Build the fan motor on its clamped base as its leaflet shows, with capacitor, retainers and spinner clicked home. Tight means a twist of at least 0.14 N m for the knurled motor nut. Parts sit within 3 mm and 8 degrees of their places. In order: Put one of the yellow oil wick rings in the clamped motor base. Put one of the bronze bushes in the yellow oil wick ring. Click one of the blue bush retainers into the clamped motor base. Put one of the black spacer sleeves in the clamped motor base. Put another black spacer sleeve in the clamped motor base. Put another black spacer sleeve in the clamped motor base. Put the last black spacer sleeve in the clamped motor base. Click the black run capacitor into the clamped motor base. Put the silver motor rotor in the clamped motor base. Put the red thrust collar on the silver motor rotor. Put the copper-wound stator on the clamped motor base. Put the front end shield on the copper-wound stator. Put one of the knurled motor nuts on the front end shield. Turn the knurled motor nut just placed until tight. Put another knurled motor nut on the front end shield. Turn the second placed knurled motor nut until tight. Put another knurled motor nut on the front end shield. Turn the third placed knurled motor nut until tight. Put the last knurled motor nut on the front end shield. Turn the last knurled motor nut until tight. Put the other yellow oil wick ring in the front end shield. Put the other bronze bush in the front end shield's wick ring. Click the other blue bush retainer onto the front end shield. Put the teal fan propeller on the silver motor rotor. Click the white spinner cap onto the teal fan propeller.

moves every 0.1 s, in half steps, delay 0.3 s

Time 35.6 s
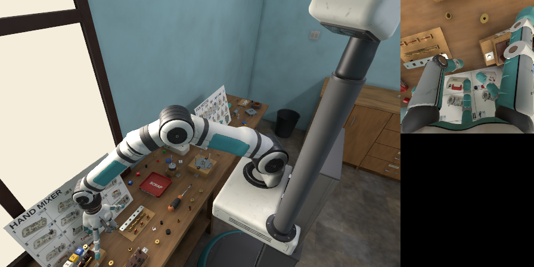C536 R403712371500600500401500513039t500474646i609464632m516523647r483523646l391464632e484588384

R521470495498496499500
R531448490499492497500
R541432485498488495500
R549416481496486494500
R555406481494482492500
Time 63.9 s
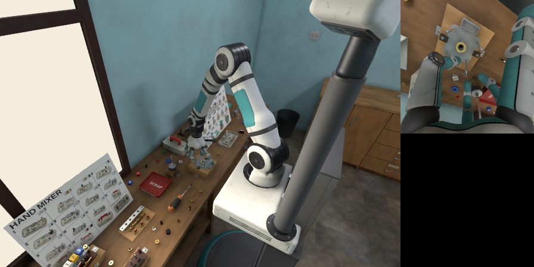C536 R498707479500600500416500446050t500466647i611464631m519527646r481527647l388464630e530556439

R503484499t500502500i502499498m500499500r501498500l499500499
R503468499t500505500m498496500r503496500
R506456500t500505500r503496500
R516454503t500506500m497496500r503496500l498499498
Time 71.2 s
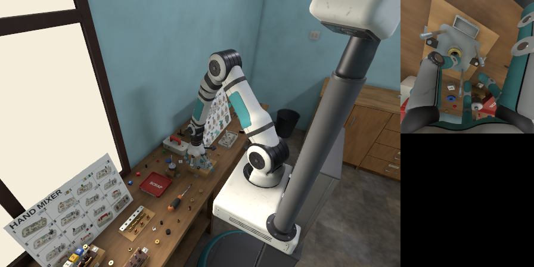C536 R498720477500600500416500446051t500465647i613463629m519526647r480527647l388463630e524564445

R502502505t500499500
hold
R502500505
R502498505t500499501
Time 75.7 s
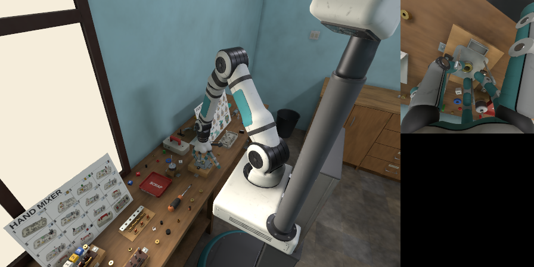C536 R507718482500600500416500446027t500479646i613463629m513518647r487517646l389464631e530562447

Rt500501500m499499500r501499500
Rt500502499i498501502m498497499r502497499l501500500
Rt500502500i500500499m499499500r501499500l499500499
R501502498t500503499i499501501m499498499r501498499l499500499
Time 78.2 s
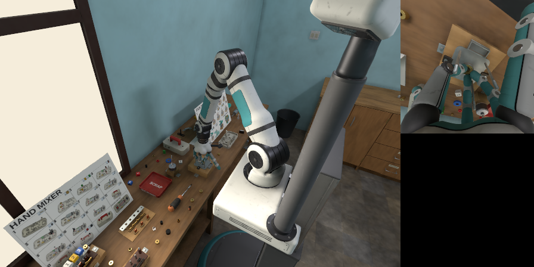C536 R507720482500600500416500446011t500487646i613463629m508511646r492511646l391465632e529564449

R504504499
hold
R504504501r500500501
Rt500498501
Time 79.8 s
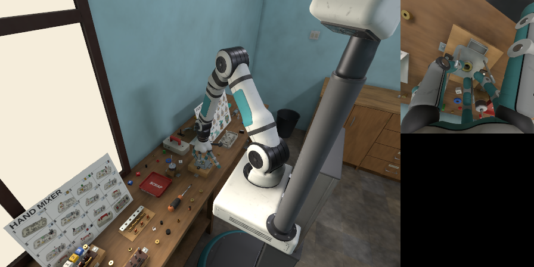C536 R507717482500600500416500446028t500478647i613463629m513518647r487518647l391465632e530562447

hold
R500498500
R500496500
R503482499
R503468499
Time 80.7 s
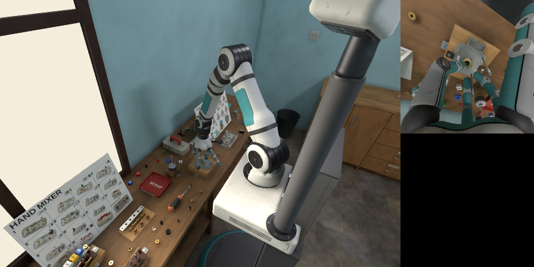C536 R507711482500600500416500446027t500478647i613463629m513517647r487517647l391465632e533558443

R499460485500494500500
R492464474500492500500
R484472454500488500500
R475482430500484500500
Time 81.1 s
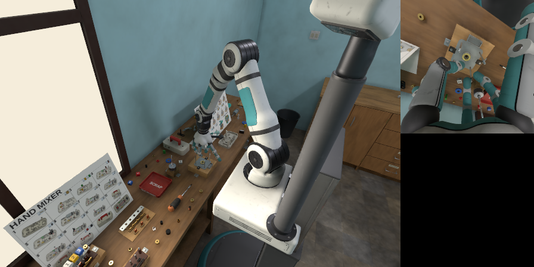C536 R507702482500600500416500445027t500478647i613463629m513517647r487517647l391465632e536553437

R467498406499482502500
R460510389499480502500
R458514382498476499500
R457514379498474499500
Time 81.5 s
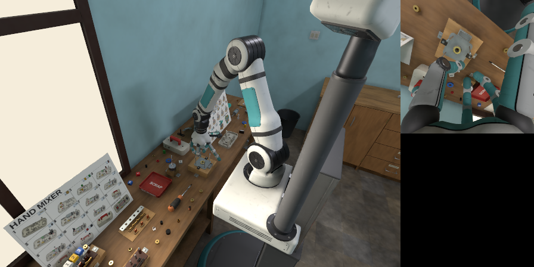C536 R503696472500600501422500438027t500478647i613463629m513517647r487517647l391465632e538548428

R457516379499474502500
R458516378499474502500
R458516378497472501500
R457516379497472501500
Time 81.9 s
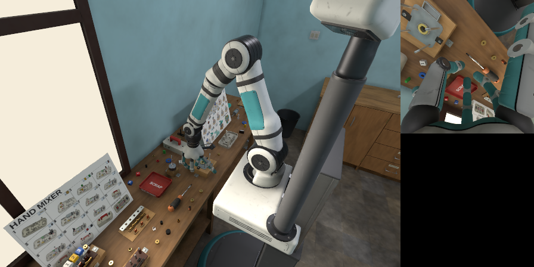C536 R493699446501600501434501425027t500479647i613463629m513517647r487517647l391465632e532547418

R457516379497474501500
R455516379497474501500
R455516379497476501500
R457516379497478501500
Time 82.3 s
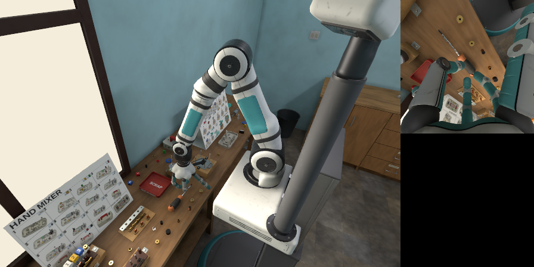C536 R483703419500600501451501413027t500479647i613463629m513517647r487517647l391465632e524548407

R459514384497480501500
R462512396497482501500
R471510418497488501500
R480508442497494501500
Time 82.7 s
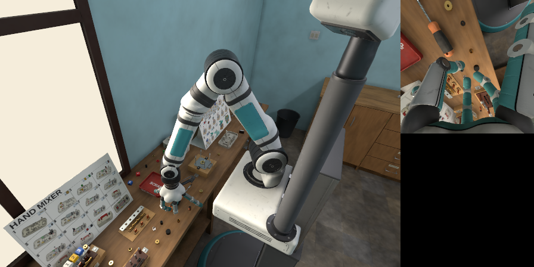C536 R473707392500600501468501405027t500479647i613463629m513517647r487517647l391465632e516552394

R489502471497496501500
hold
R502498501498500499500
hold
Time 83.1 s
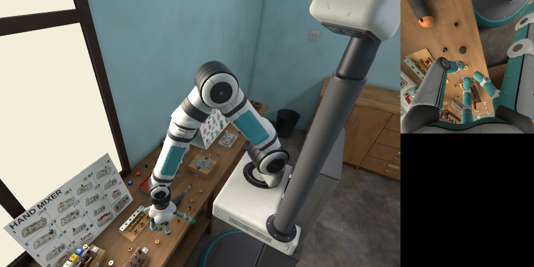C536 R466709373500600501477501403027t500479647i613463629m513517647r487517647l391465632e511556384

hold
B500499500
B500490499
B500475499
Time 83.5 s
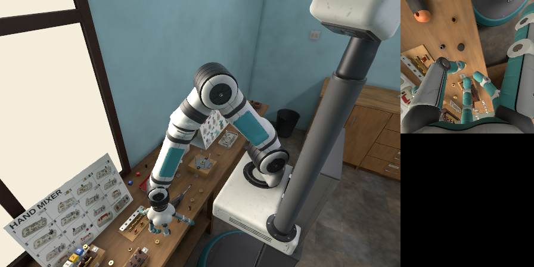C536 R465709372500600500478500402027t500479647i613463629m513517647r487517647l391465632e511556383

B499462498
B499455497
B500456498
B500465498
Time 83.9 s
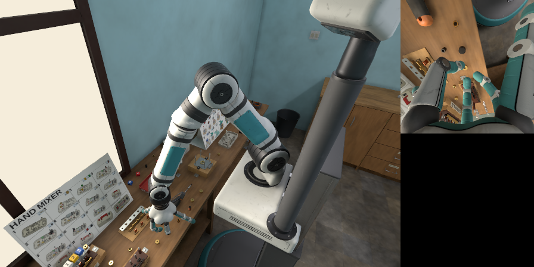C536 R467710376500600501478501402027t500479647i613463629m513517647r487517647l391465632e514556388

B500481499
hold
hold
hold
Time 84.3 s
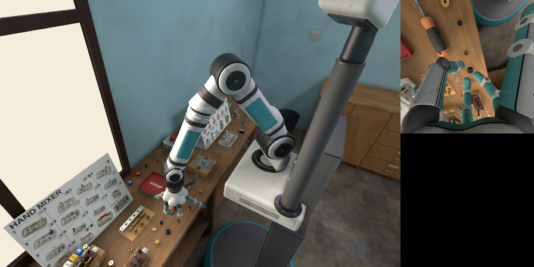C536 R478709394500600500477500403027t500479647i613463629m513517647r487517647l391465632e523556404

hold
hold
hold
hold
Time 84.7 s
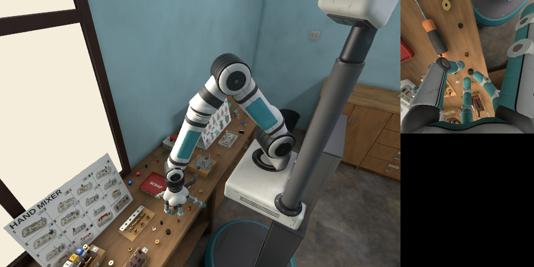C536 R478710393500600500477500403027t500479647i613463629m513517647r487517647l391465632e524556405

R502502501
R502522501
R502542501
R503556499
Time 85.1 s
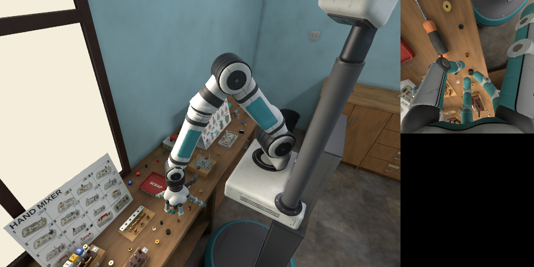C536 R478709394500600500477500403027t500479647i613463629m513517647r487517647l391465632e524556405

R503560499
R502552501
R502542501
R504532501
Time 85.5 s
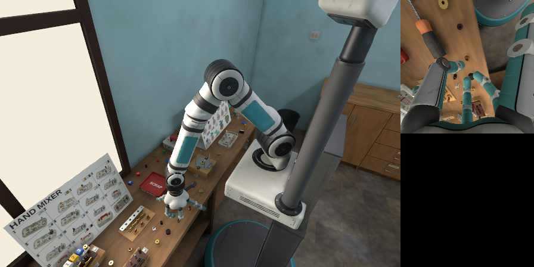C536 R478718394500600500477500403027t500479647i613463629m513517647r487517647l391465632e518562403

R502526501
R502520501
R502514501
R502506501
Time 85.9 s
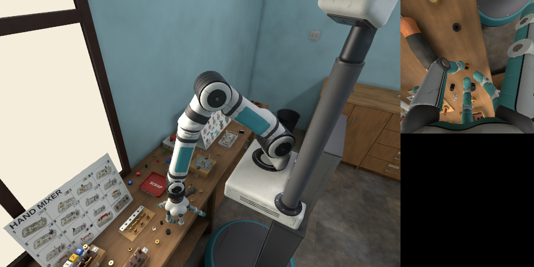C536 R478728394500600500477500403027t500479647i613463629m513517647r487517647l391465632e510569402

hold
hold
Rt500502500m499499500r501499500
Rt500505500m497496500r503496500
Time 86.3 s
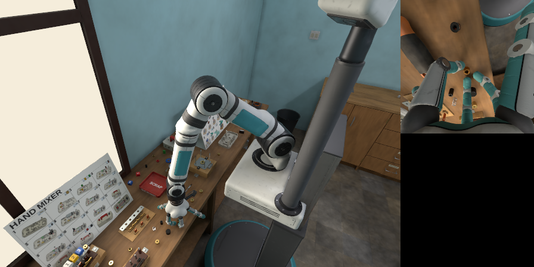C536 R478732394500600500477500403027t500479647i613463629m513517647r487517647l391465632e508572401

Rt500505500
Rt500505500m497496500r503496500
Rt500505500m497496500r503496500
Rt500505500m497496500r503496500
Rt500506500m496495500r503495500
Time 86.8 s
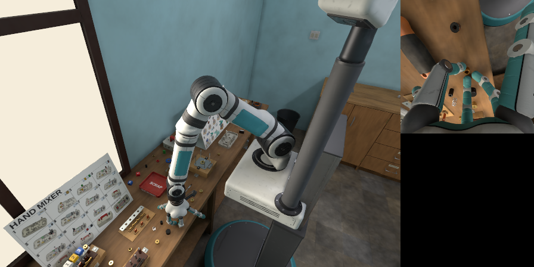C536 R478732394500600500477500403019t500483647i613463629m510514647r490514647l391465632e508572401

Rt500502500m497497500r504495500
Rt500503498i499500501m498497498r502497498l497499497
Ri497501503m498497497l499499499
Rt500504497i496501503l501500500
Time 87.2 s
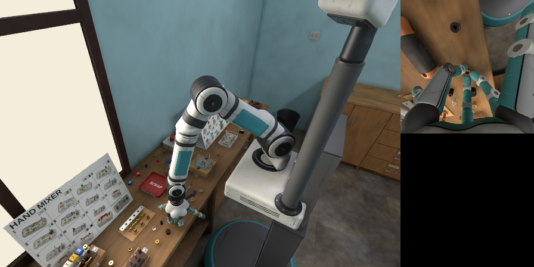C536 R478732394500600500477500403010t500488648i613463629m508511648r492511648l391465632e508572401

Ri496501503m498498498r502499498
hold
Ri495501504r502498498l499500499
hold
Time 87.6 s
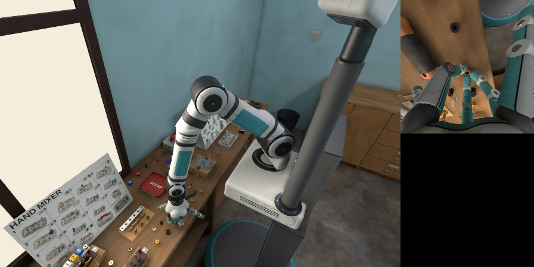C536 R478732394500600500477500403010t500488647i609465632m508510647r492510647l392465634e508572401

R502496501
R502490501
R502482501
R504474501
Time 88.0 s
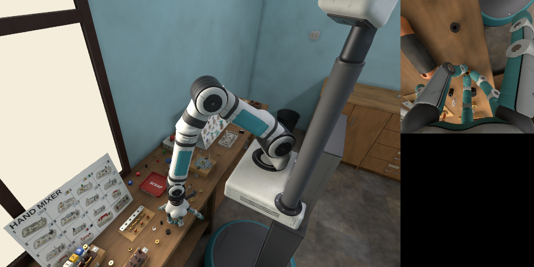C536 R478732394500600500477500403010t500488647i605466636m508511647r492511647l396466637e508572401

R504470501
R502462501
R500452500
R503436503
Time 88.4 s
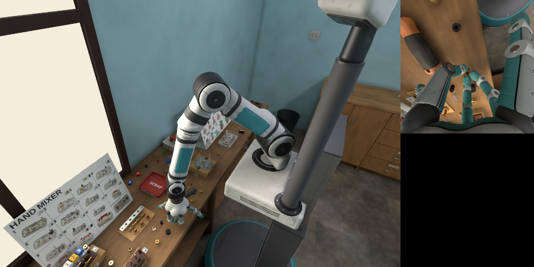C536 R478728394500600500477500403010t500488647i604466637m508511647r492511647l396466637e510569402

R507424511
R514420539500498500500
R525426574500494500500
R536452603500494500500
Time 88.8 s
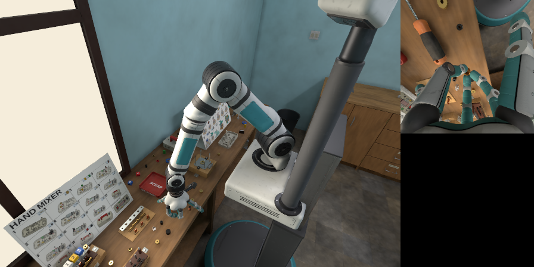C536 R478716394500600500477500403010t500488647i604466637m508511647r492511647l396466637e518562403

R541480620501494498500
R542492624501494498500
R544494625500494500500
R545492628502494501500
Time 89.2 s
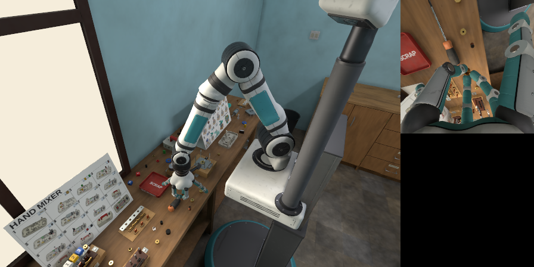C536 R484703412499600500481500402010t500488647i604466637m508511647r492511647l396466637e531550413

R543492627503494499500
R543492627503492499500
R543494627503492499500
R543492627502494501500
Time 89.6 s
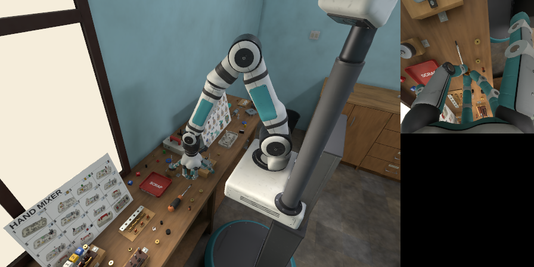C536 R494701440500600499485499401010t500488647i604466637m508511647r492511647l396466637e537548427

R544492625502494501500
R543494621
R538496610503496499500
R529502586503496499500
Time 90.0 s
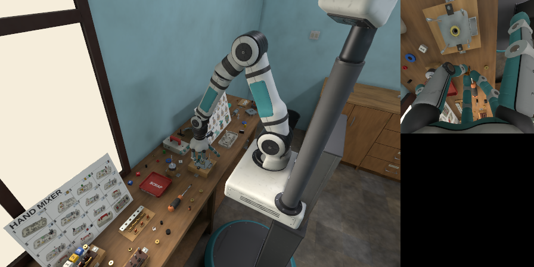C536 R503699468499600499491499400010t500488647i604466637m508511647r492511647l396466637e543547439

R522506560
R510506531503498499500
hold
hold
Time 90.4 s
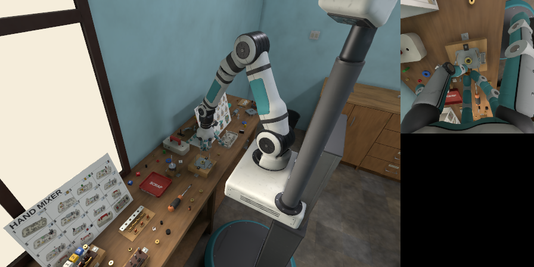C536 R511699489499600499493499400010t500488647i604466637m508511647r492511647l396466637e547549449

R503498499
B500501500
B499508501
Rt500502499i500501500m497497498r502498499 B497518502
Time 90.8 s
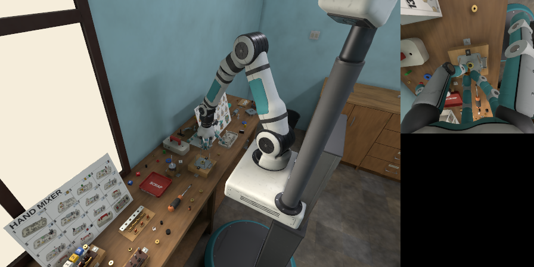C536 R511700491500600500494500400010t500488647i604466637m508511647r492511647l396466637e547551451

B496524503
B497520503
hold
hold
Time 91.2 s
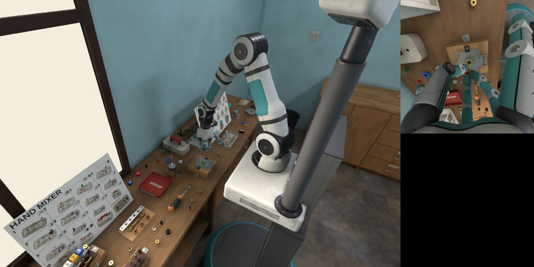C536 R509700487500600499495499400010t500488647i603466637m508511647r492511647l396466637e545550448

hold
hold
hold
hold
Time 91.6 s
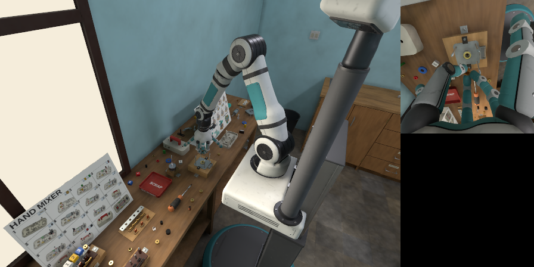C536 R507700483500600500495500400010t500488647i604467637m508511647r492511647l396466637e543551443

hold
hold
R502524501
R503550499
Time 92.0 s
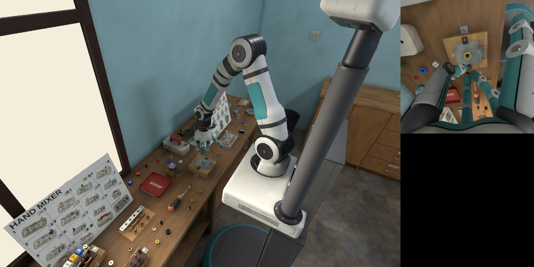C536 R507700483500600500495500400010t500488647i604467637m508511647r492511647l396466637e543550443

R502558501
R502554501
R503546499
R503536499
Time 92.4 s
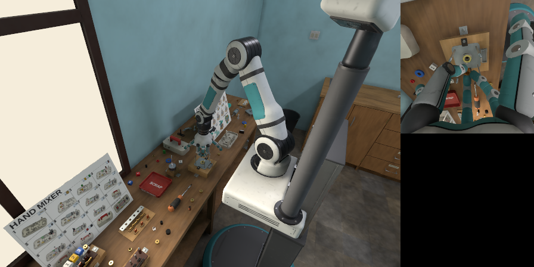C536 R507707483500600500495500400010t500488647i604467637m508511647r492511647l396466637e540554446

R503518499
hold
hold
hold
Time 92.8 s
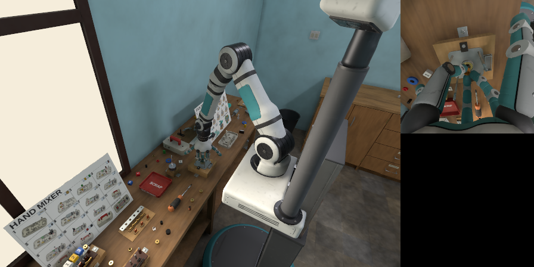C536 R507717483500600500495500400010t500488647i604467637m508511647r492511647l396466637e534560453

R502502501
R502504501
R502506501
R502508501
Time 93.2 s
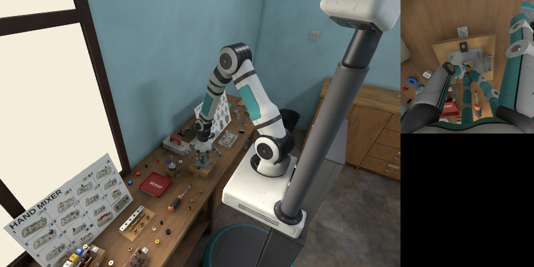C536 R507717483500600500495500400010t500488647i604467637m508511647r492511647l396466637e534560453

R502506501
R502504501
R501502498
hold
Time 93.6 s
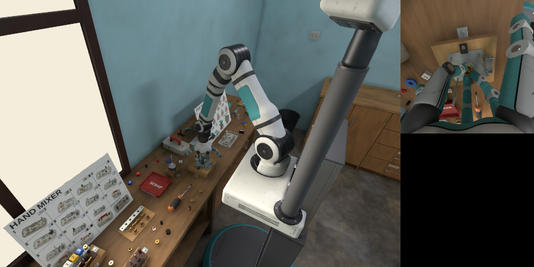C536 R507719483500600500495500400010t500488647i604467637m508511647r492511647l396466637e533562454

R503500497
hold
R504498501
R503498503
